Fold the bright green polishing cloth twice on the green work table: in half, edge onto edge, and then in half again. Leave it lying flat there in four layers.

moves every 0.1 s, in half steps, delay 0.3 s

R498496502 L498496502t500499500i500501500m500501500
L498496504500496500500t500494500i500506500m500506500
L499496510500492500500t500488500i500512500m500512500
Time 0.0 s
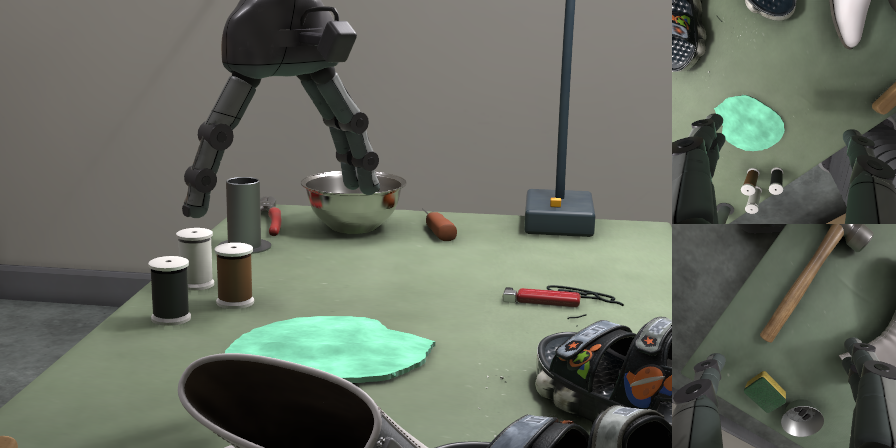C515 R434556320500600500584500555126t500425646i512574647m488574647e340486339 L489545449500600500417500445126t500575645i512426647m488426647e465428520

R496496500 L500500520498484500500t500488500i500512500m500512500
L500502532498472502500t500490500i500511500m500511500
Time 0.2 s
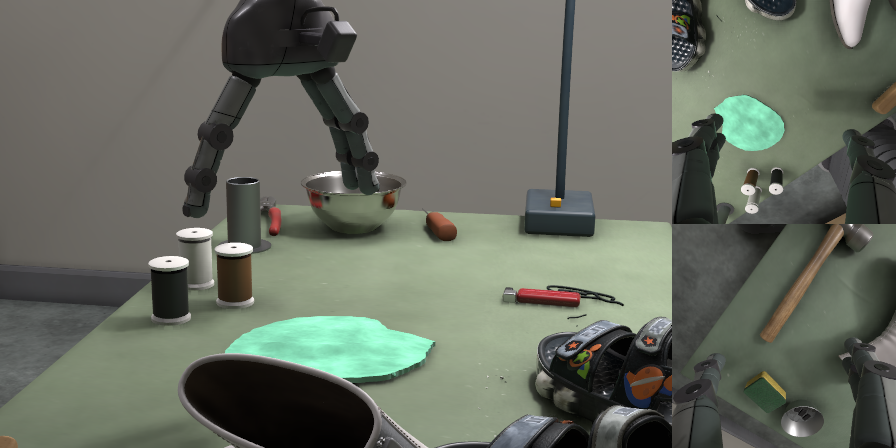C515 R434556321500600500583500555126t500425646i512574647m488574647e340486339 L489545449500600500417500445126t500574646i512427647m488427647e465428520

L501508540498464502500t500493500i500511500m500511500
L503512547498462502500t500495500i500511500m500511500
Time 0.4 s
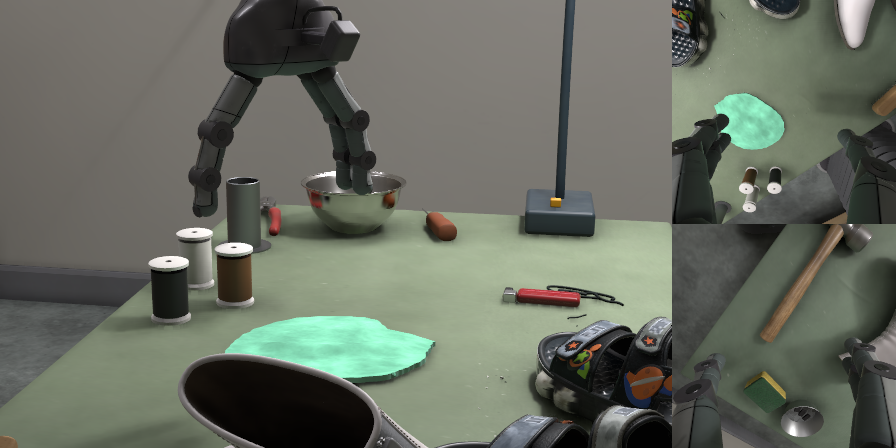C515 R435555320500600500583500555126t500425646i512574647m488574647e340486339 L489545450500600500419500442115t500567646i512435647m488435647e464428520

L504518551498462502500t500495500i500511500m500511500
L504522553498462502500t500494500i500511500m500511500
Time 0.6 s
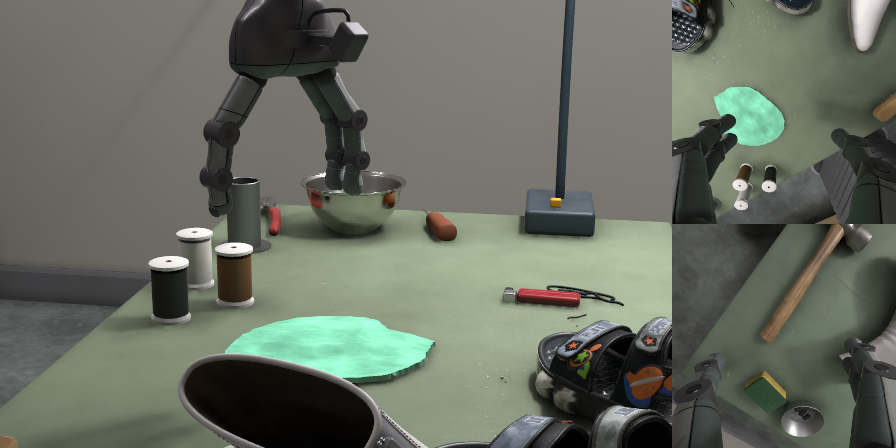C515 R434555320500600500583500555126t500425646i512574647m488574647e340486339 L489545452499600499424499435105t500562646i512440647m488440647e463426521

L506526557498460502500t500493500i500511500m500511500
L504528557498462500500t500492500i500511500m500511500
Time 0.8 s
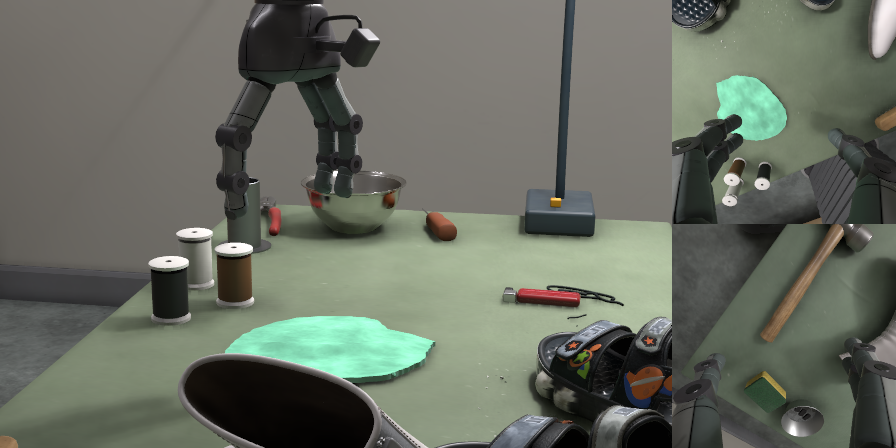C515 R434555320500600500584500555126t500425646i512574647m488574647e340486339 L490547457499600498433498426095t500558646i512446647m488446647e461424521

L503532559498462500500t500491500i500512500m500512500
L505534561498462500500t500491500i500512500m500512500
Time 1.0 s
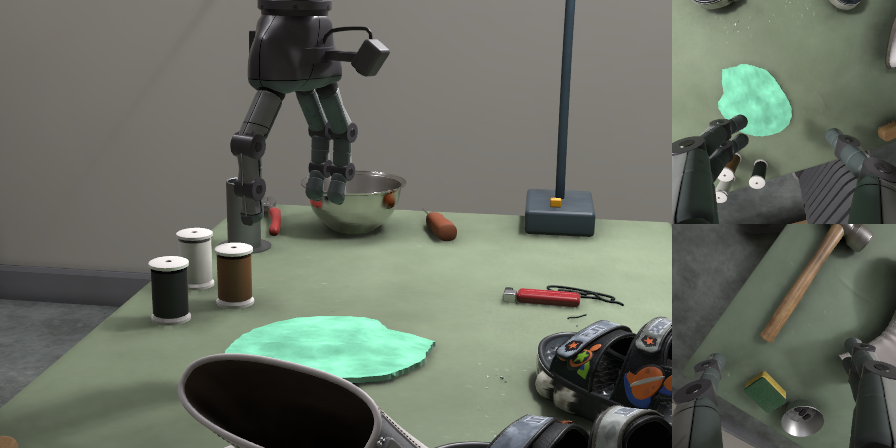C515 R434555320500600500584500555126t500425646i512574647m488574647e340486339 L491550464498600497447496415083t500554646i512454647m488454647e460423522

L505536563496460502500t500491500i500511500m500511500
L505538563496462502500t500491500i500506500m500506500
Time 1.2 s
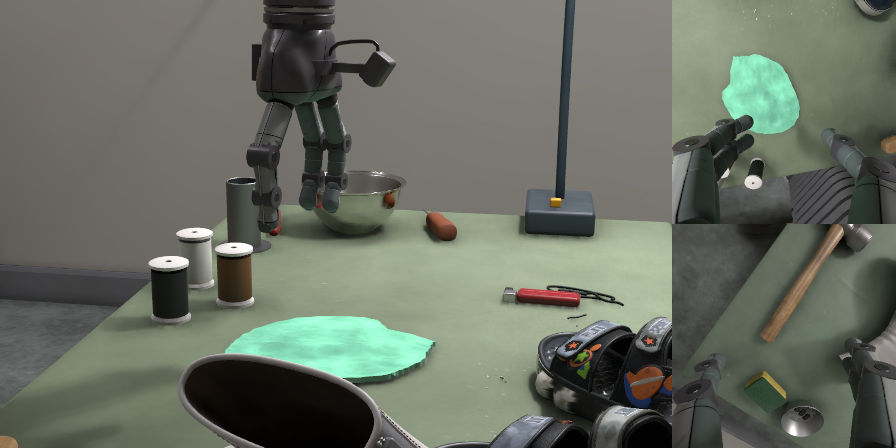C515 R434555320500600500583500555126t500425646i512574647m488574647e340486339 L491554470498600496459496409072t500550646i512460647m488460647e459422523

L505542565498462500500t500489500i500504500m500504500
L505546565498462500500t500488500
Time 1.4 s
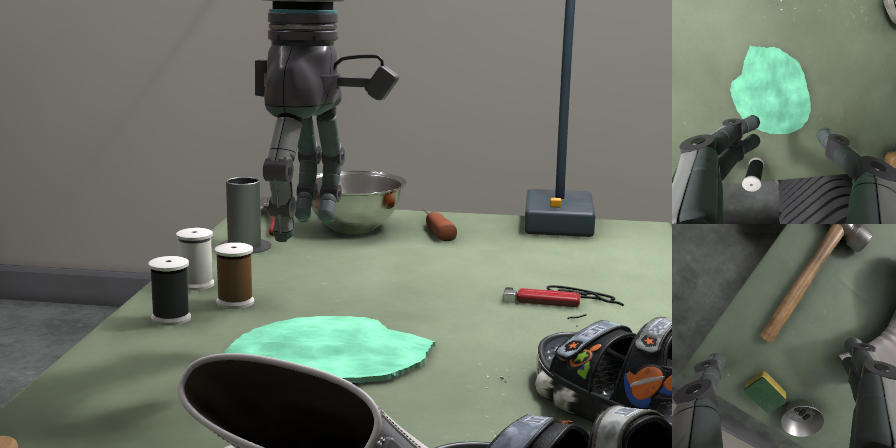C515 R434555320500600500583500555126t500425646i512574647m488574647e340486339 L492557474499600495469495405063t500545646i512466647m488466647e459423524

L503546559498466500500t500496499i500505499m500505499
L504544553498472498500t500488496i500511497m500511497
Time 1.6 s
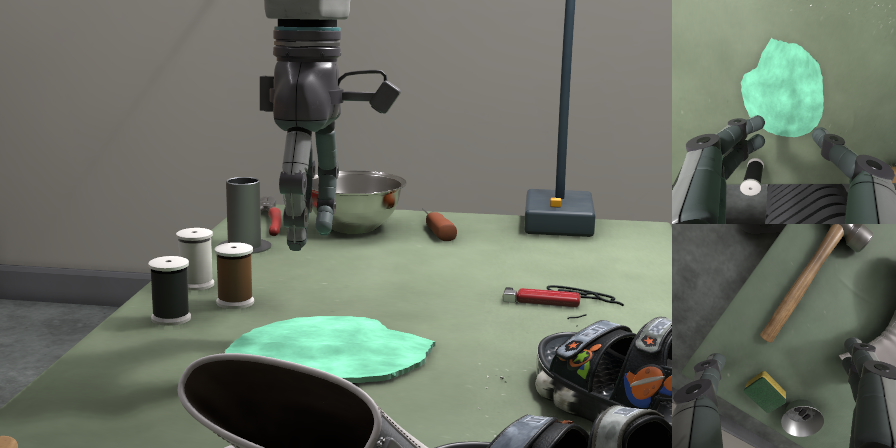C515 R434555320500600500583500555126t500425646i512574647m488574647e340486339 L493562482499600493486493401051t500539646i512471647m488471647e458424525

L501534540498480498500t500497499i500501499m500501499
L501520526498488498500i500497501m500497501
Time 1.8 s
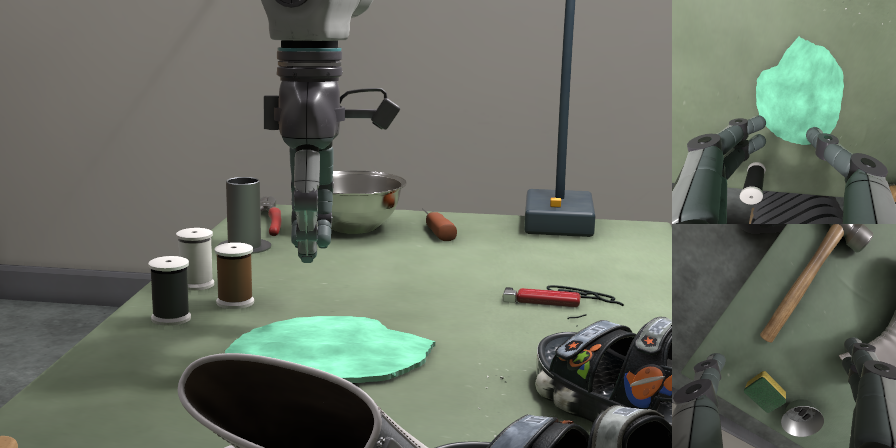C515 R434555320500600500584500555126t500425646i512574647m488574647e340486339 L494567489499600492499492400042t500532646i512472647m488472647e459426526

L499508512500494500500t500502502
L499502506t500501501
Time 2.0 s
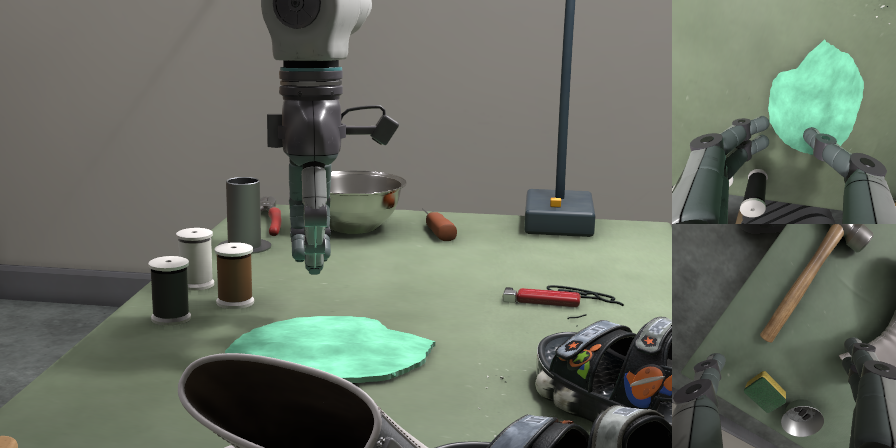C515 R434555320500600500584500555126t500425646i512574647m488574647e340486339 L494571493500600492507492401037t500530645i512476646m488476646e459430528

hold
hold
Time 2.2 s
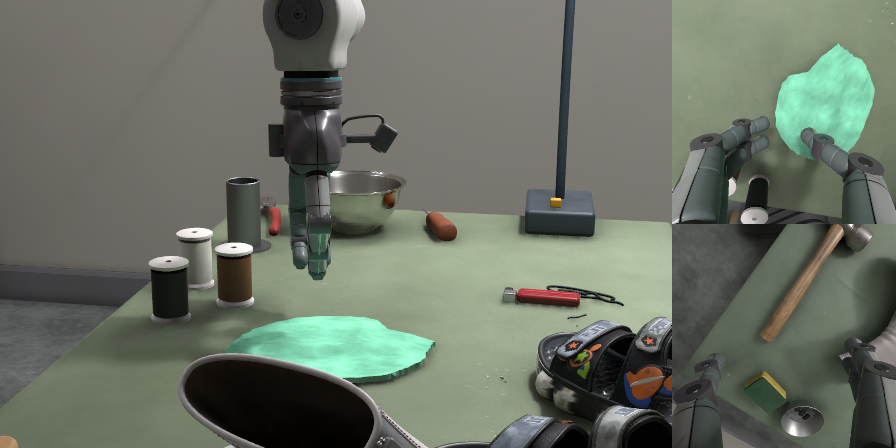C515 R434555320500600500583500555126t500425646i512574647m488574647e340486339 L494574496501600491512491401035t500527645i512475646m488475646e459431529

hold
hold
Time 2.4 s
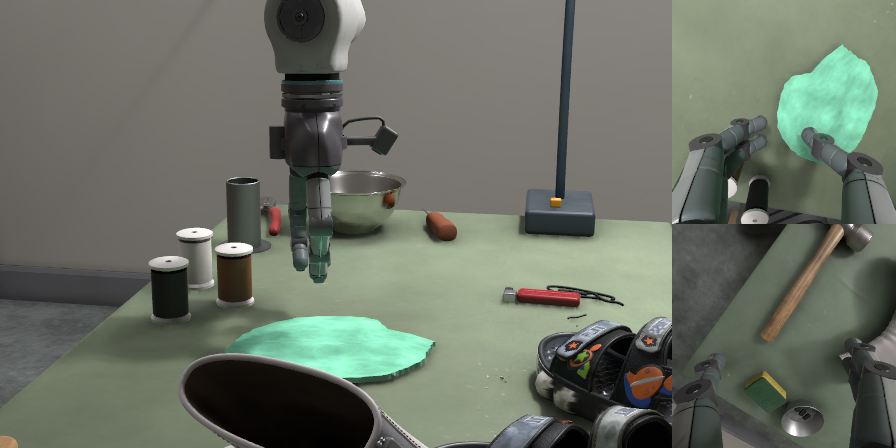C515 R434555320500600500584500555126t500425646i512574647m488574647e340486339 L494574496501600492513492401038t500528645i512474647m488474647e459432529

hold
L496492502
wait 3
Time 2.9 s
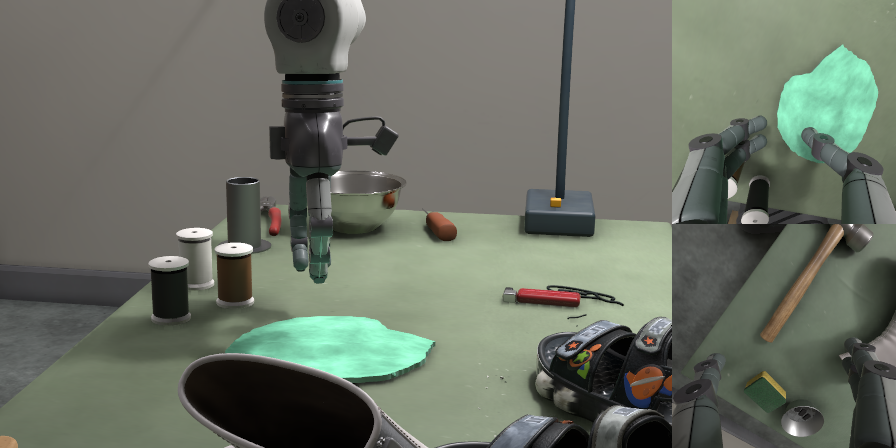C515 R434555320500600500583500555126t500425646i512574647m488574647e340486339 L494574496501600492513492401038t500528645i512473647m488473647e459432529

L498498500t500497500i500504500m500504500
L498508502t500495500i500506500m500506500
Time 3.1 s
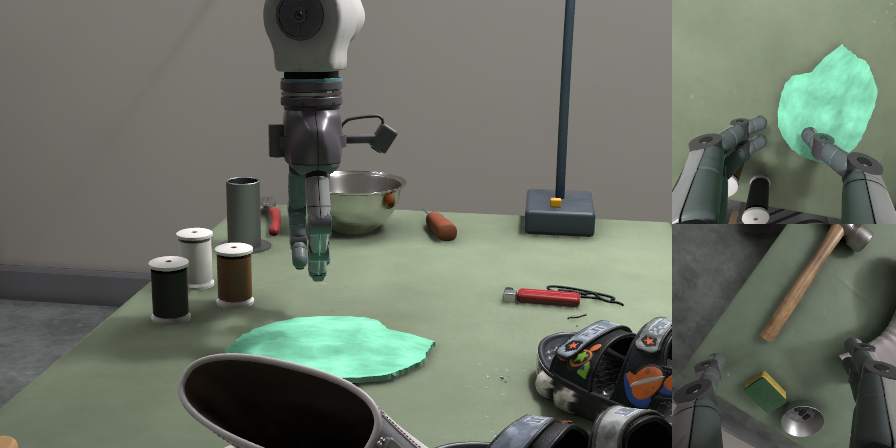C515 R434555320500600500583500555126t500425646i512574647m488574647e340486339 L494574497501600492513492401038t500528645i512473647m488473647e459431529

L500518502
L500528504498500498500t500499500i500501500m500501500
L500534504t500496499i500504499m500504499
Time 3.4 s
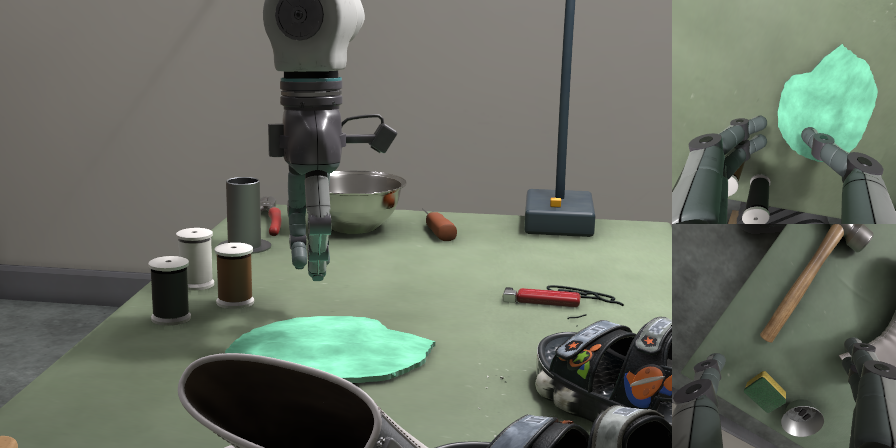C515 R434555320500600500584500555126t500425646i512574647m488574647e340486339 L494574497501600492513492401037t500528645i512474647m488474647e459431529

L502532504t500498500i500501500m500501500
L500528502t500497499i500503499m500503499
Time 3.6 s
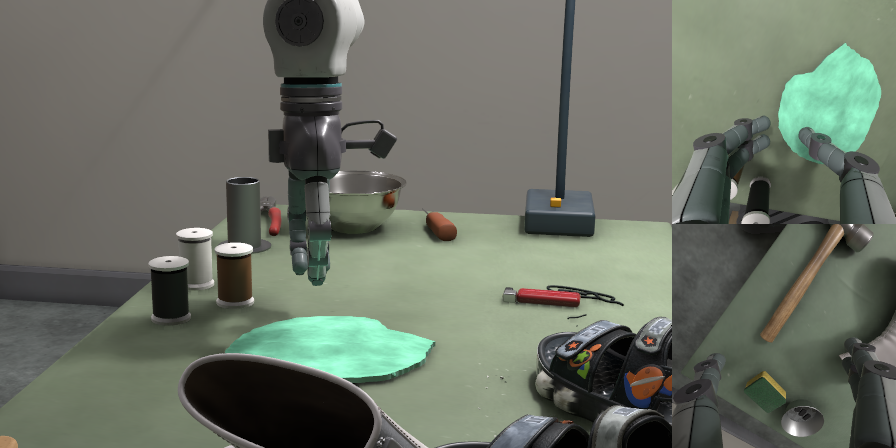C515 R434555320500600500584500555126t500425646i512574647m488574647e340486339 L494576497501600492513492401029t500524645i512478647m488478647e460433529

L500520504t500494499i500505499m500505499
L498514502t500500501i500499500m500499500
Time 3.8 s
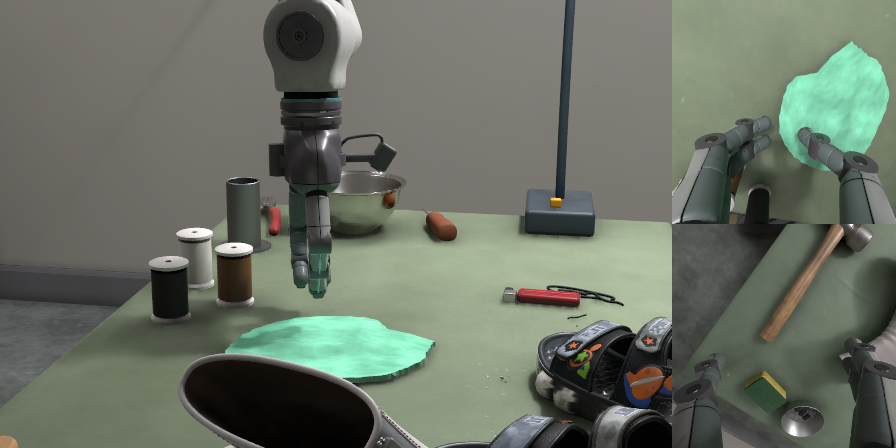C515 R434555320500600500583500555126t500425646i512574647m488574647e340486339 L494579497501600491513491401029t500524645i512478647m488478647e461436529

L498508500t500501501
L498506500i500497501m500497501
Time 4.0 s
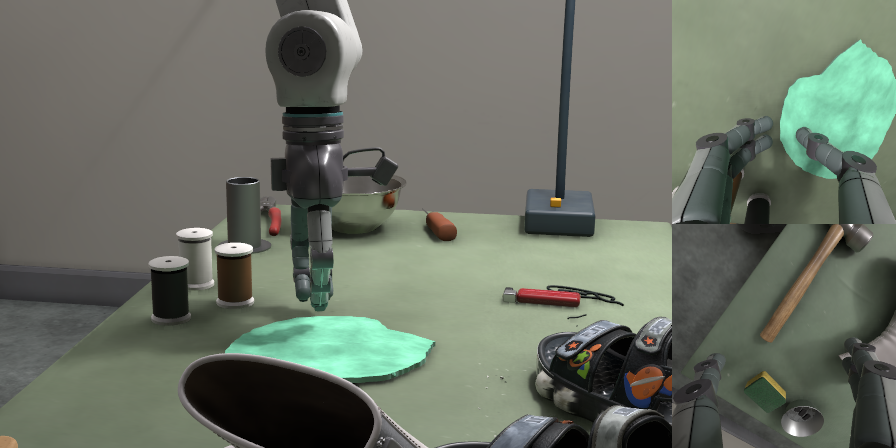C515 R434555320500600500583500555126t500425646i512574647m488574647e340486339 L495583497502600491513491401025t500522645i512480647m488480647e462439529

L498504502
L498502502
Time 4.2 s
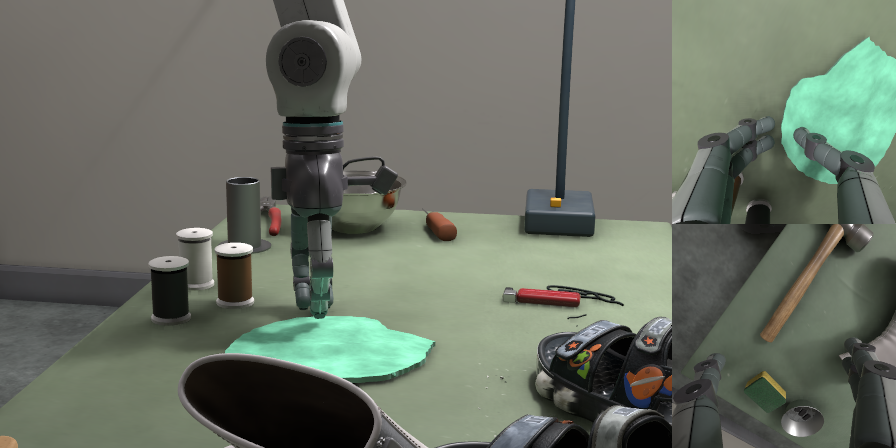C515 R434555320500600500583500555126t500425646i512574647m488574647e340486339 L495585498502600491513491401020t500519644i512482646m488482646e463441528

hold
hold
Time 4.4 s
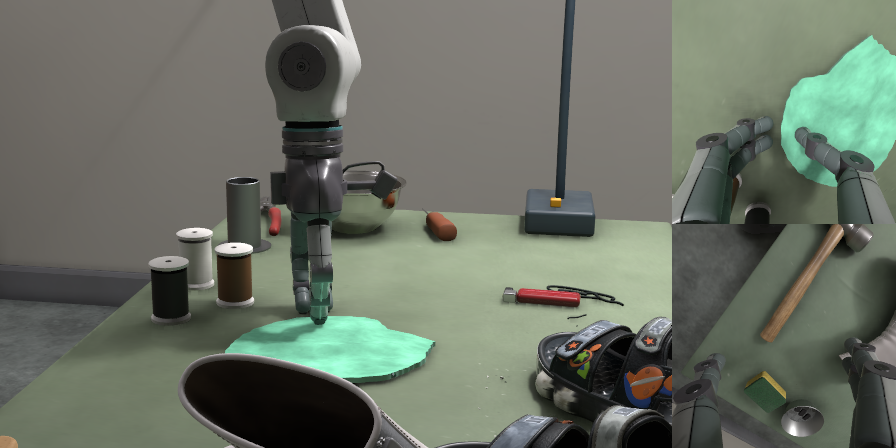C515 R434555320500600500583500555126t500425646i512574647m488574647e340486339 L495586497502600491513491401024t500521645i512480646m488480646e463441528

hold
L498500500t500501500
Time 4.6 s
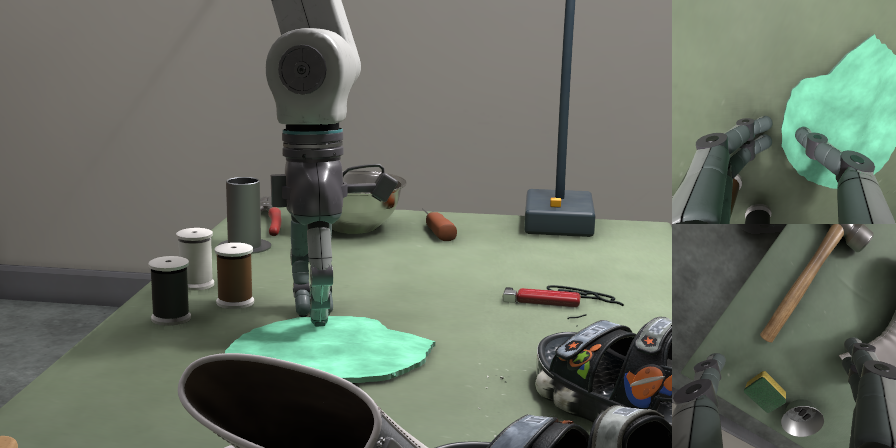C515 R434555320500600500584500555126t500425646i512574647m488574647e340486339 L495586497502600491513491401025t500521645i512479647m488479647e464442528

L498502500500500502500
L498502500
hold
L498504500
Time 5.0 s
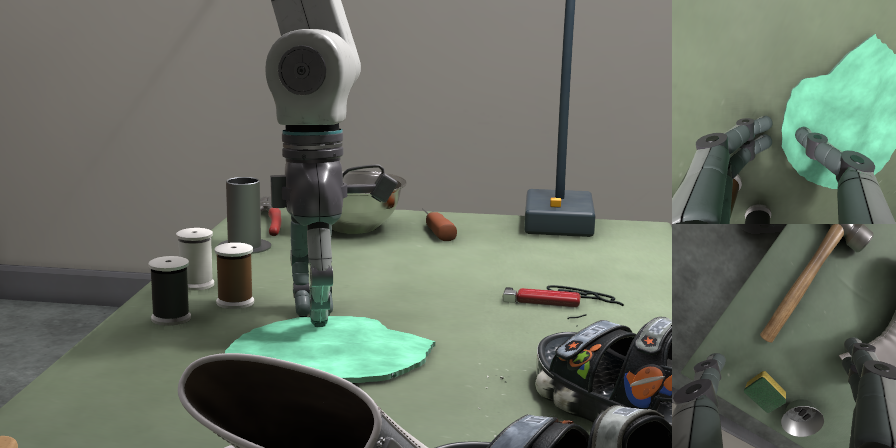C515 R434555320500600500583500555126t500425646i512574647m488574647e340486339 L495587497502600491513491401025t500521645i512479647m488479647e464442528

hold
hold
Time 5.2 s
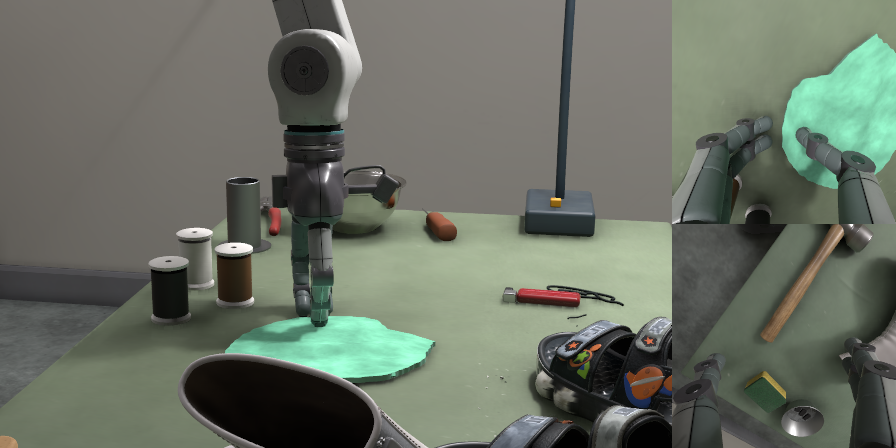C515 R434555320500600500583500555126t500425646i512574647m488574647e340486339 L495587498501600491513491401025t500522645i512480646m488480647e464442528

L498502498t500498500i500502500m500502500
L498504496t500497499
L499504494t500494498i500505499m500505499
L499502492t500491497i500507498m500507498
L499502492t500494499i500504499m500504499
L499502494t500494499i500504499m500504499
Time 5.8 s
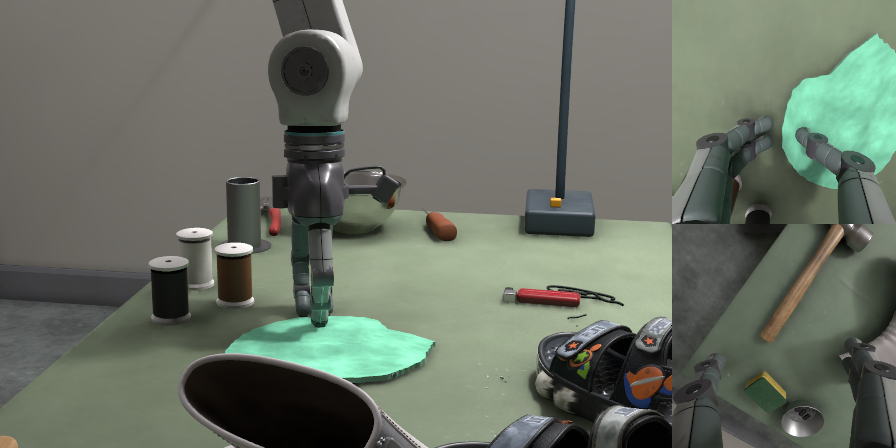C515 R434555320500600500584500555126t500425646i512574647m488574647e340486339 L495587497501600491513491401023t500521645i512481646m488481646e464442528

L498500496t500495499i500504499m500504499
L498502496t500495499i500504499m500504499
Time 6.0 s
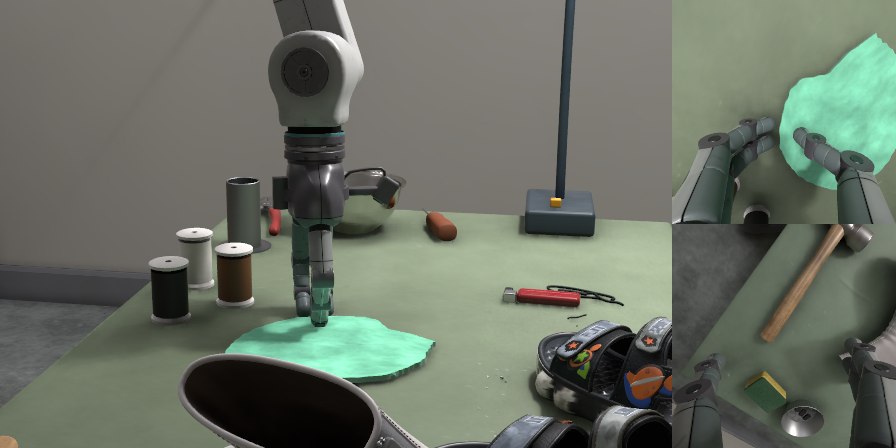C515 R434555320500600500584500555126t500425646i512574647m488574647e340486339 L495587497501600491513491401017t500517644i512484646m488484646e464443528

L498502496i500504499m500504499
Lt500496499
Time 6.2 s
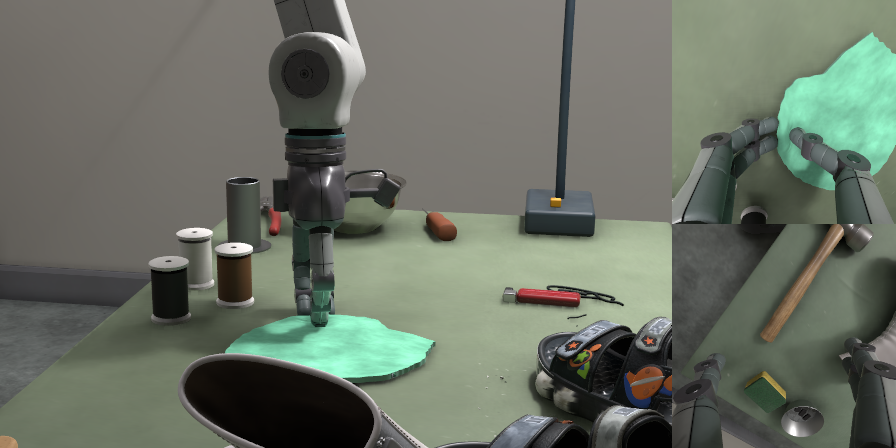C515 R434555320500600500583500555126t500425646i512574647m488574647e340486339 L495587496501600491513491401012t500515643i512486645m488486645e464443528

L498502500i500503500m500503500
hold
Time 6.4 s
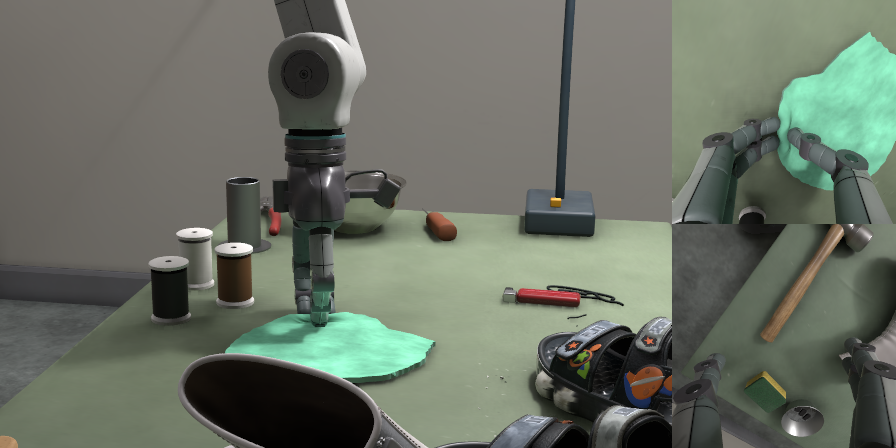C515 R434555320500600500584500555126t500425646i512574647m488574647e340486339 L495587495501600491513491401006t500512643i512488644m488488645e465443527

L498502502
Lt500497499i500503499m500503499
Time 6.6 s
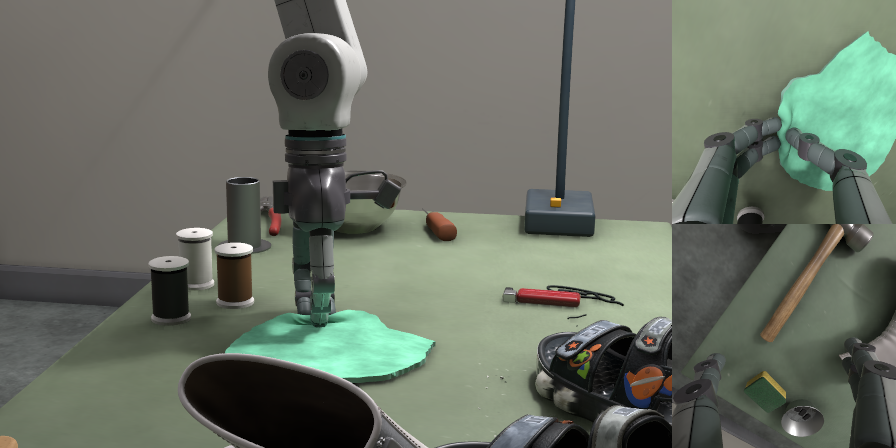C515 R434555320500600500584500555126t500425646i512574647m488574647e340486339 L495587495501600491513491401004t500510642i512490644m488489644e465443527

hold
L498504502
Lt500497500
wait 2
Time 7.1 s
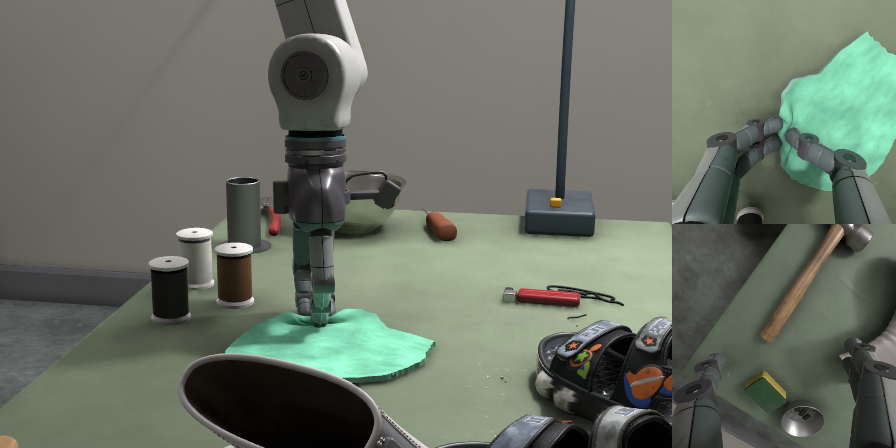C515 R434555320500600500584500555126t500425646i512574647m488574647e340486339 L495588495501600490513490401002t500510642i512491644m488491644e465443527

L498498502
L498498504500498498500t500497499m500503499
L498498504
L498494502t500496499
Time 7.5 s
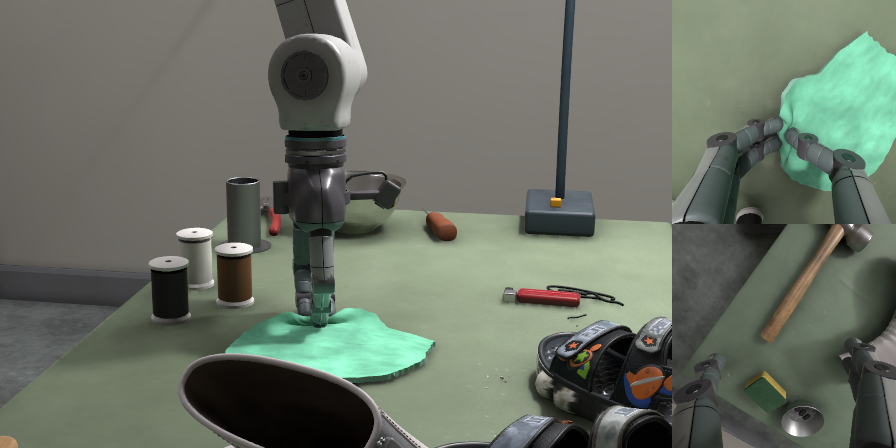C515 R434555320500600500584500555126t500425646i512574647m488574647e340486339 L495587494501600490513490401002t500509642i512491644m488491645e465444527

L498488500502500500500
L498478496
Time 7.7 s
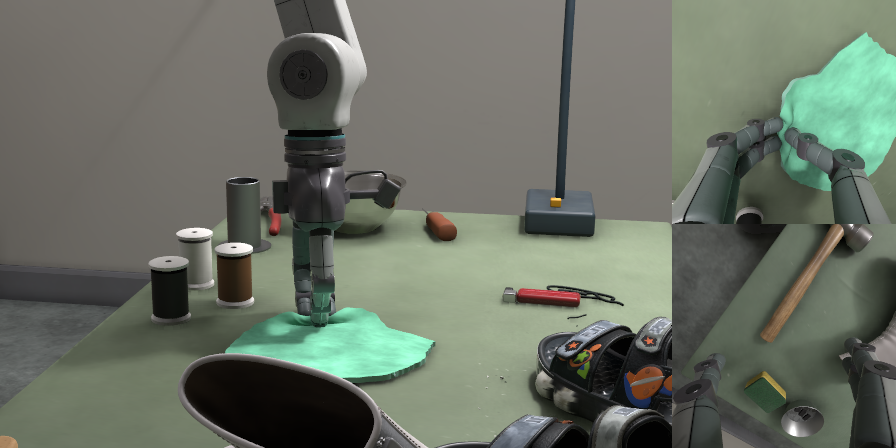C515 R434555320500600500583500555126t500425646i512574647m488574647e340486339 L495587495502600490513490401002t500509643i512491644m488491645e465443527

L499464492504500500500i500503499m500504499
L500448484508500501500
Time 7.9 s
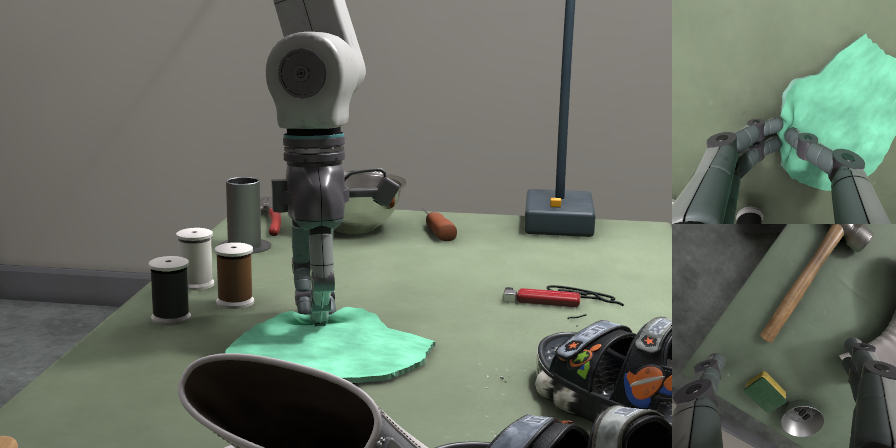C515 R434555320500600500583500555126t500425646i512574647m488574647e340486339 L495587495502600490513490401001t500509643i512491644m488491645e464443527

L501444472516500502500
L505446456520500502500
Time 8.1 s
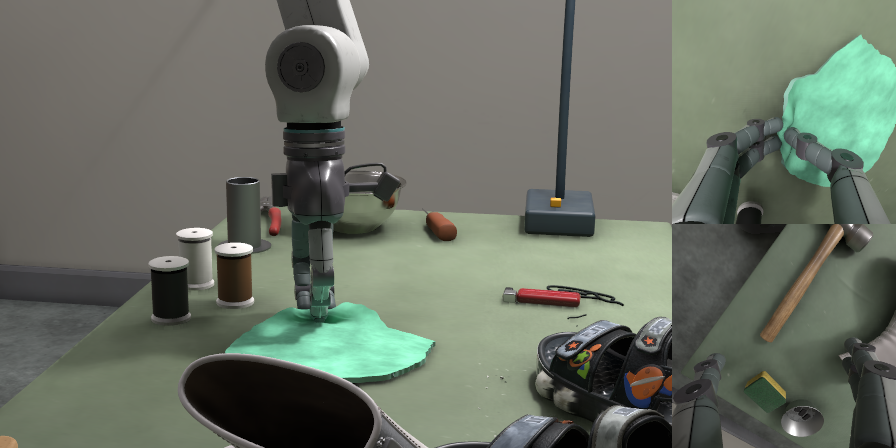C515 R434555320500600500583500555126t500425646i512574647m488574647e340486339 L495585494501600491513491401001t500509643i512491644m488490645e464441527

L507460442518500502500t500496499i500504500
R498498502 L507472436516500502500m500504499
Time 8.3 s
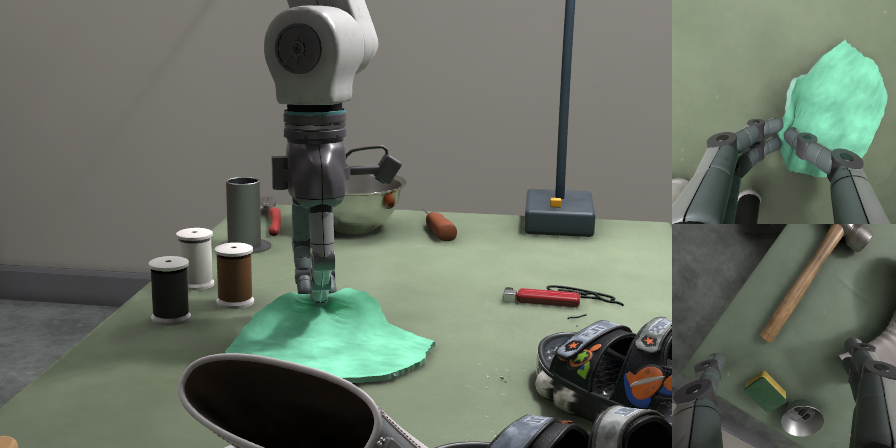C515 R434555320500600500584500555126t500425646i512574647m488574647e340486339 L495579492501600495513495401001t500509643i512491644m488491645e464437525

L506488432514500504500i500504499
L506500432512500503500t500495498i500504498m500505498
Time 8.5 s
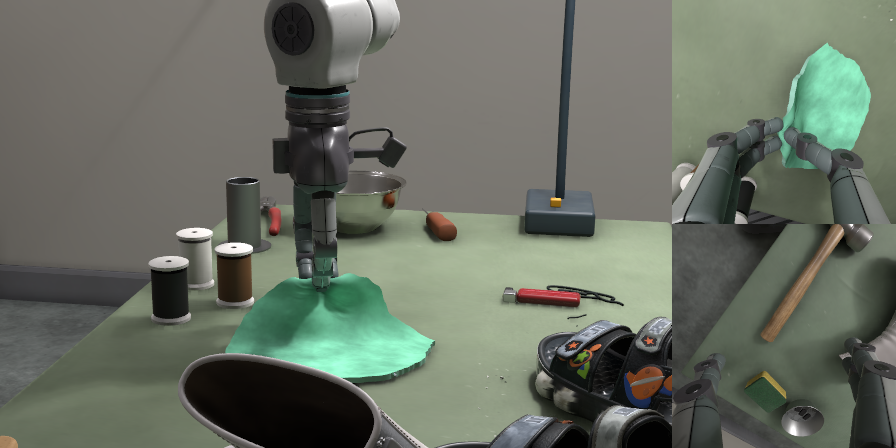C515 R434555320500600500584500555126t500425646i512574647m488574647e340486339 L496575488501600502513502401001t500509643i512491644m488491645e466433521

L507514436510500501500i500505498
L506526444510500501500
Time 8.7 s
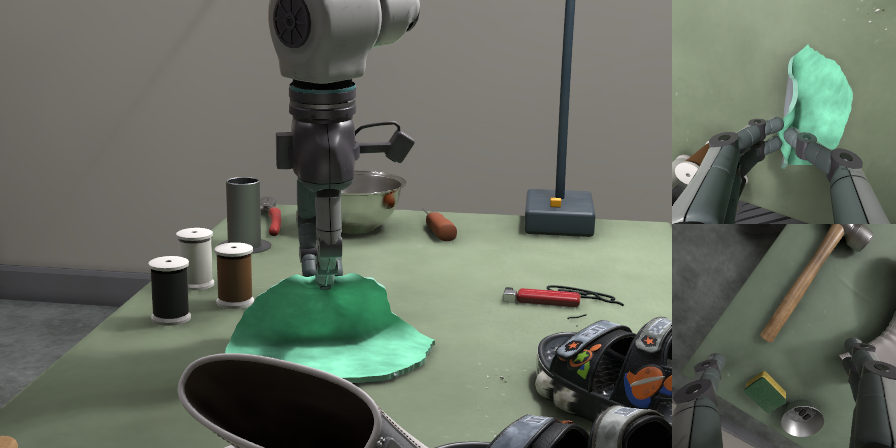C515 R434555320500600500584500555126t500425646i512574647m488574647e340486339 L497573483500600506513506401000t500509643i512492645m488491645e468433518

L505530456508500501500
L501528470506500501500
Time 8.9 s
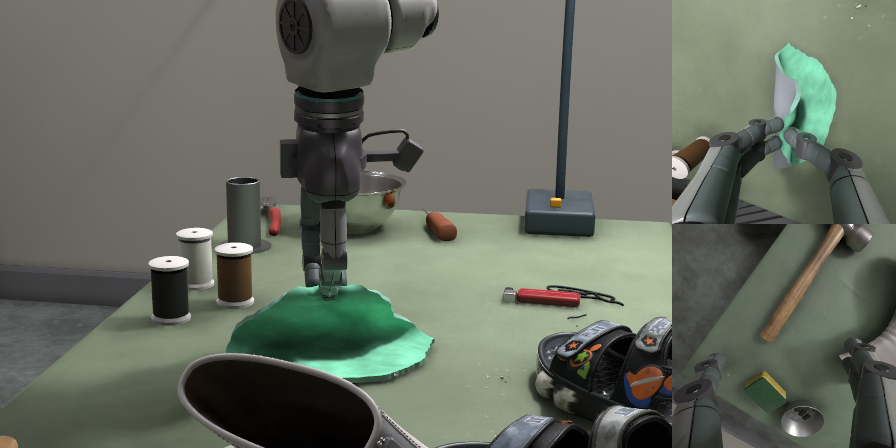C515 R434555320500600500583500555126t500425646i512574647m488574647e340486339 L498573476499599510513510401000t500509643i512492645m488491645e470437516

L500522480504500498500
L497514490
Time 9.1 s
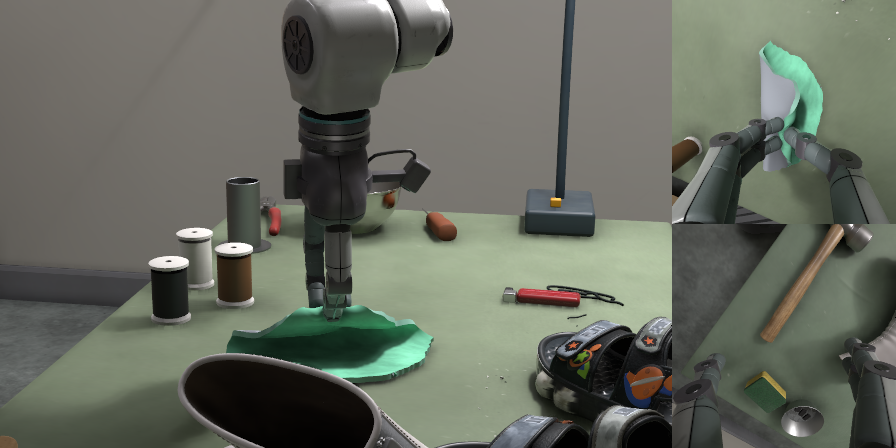C515 R434555320500600500583500555126t500425646i512574647m488574647e340486339 L498576470498599514513514402000t500508643i512492645m488491645e473445516

L498504496
hold
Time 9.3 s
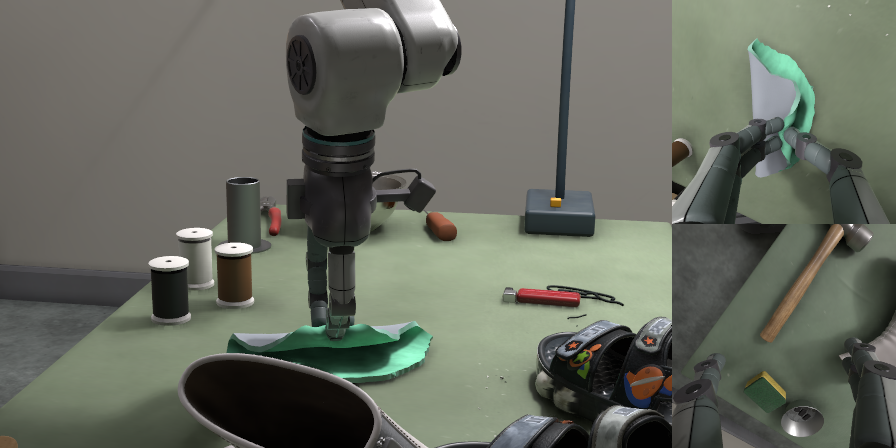C515 R434555320500600500583500555126t500425646i512574647m488574647e340486339 L499580466498599517513517402000t500508643i512492645m488491645e473453517

L498496500500500500500
hold
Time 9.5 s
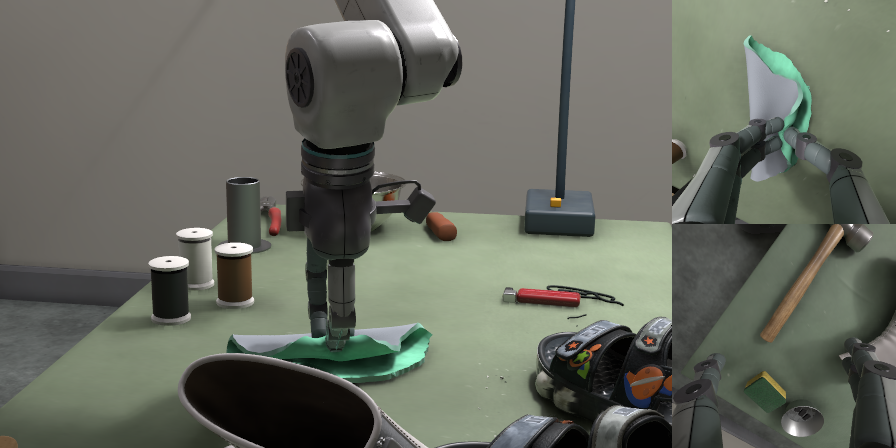C515 R434555320500600500584500555126t500425646i512574647m488574647e339486338 L499581465498598517513517402000t500508643i512492645m488491645e474457517

hold
L498500496
L499502492
L497504490
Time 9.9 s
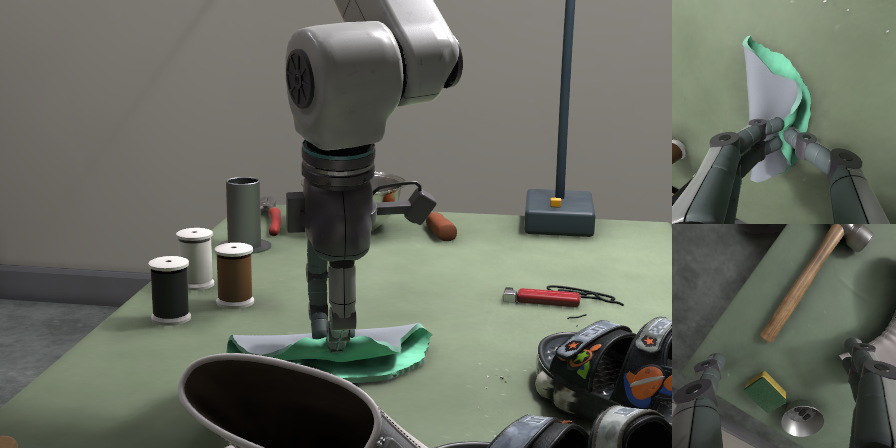C515 R434555320500600500584500555126t500425646i512574647m488574647e340486339 L499581465498598517513517402000t500508643i512492645m488491645e474457517

L499502492i500504498
L499500492t500500499i500499500m500500499
